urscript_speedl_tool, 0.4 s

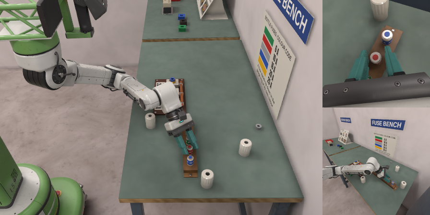R 75 823 718, 38 73 -57, -83 0 -55, 36. Base. Camera 871, -2 65 76, 100 4 0

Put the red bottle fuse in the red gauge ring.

speedl(in_tool([0.000, -0.001, 0.001, 0.00, 0.00, 0.00]), a=5)
rq_move(226)
set_base([0.000, 0.000, 0.000])
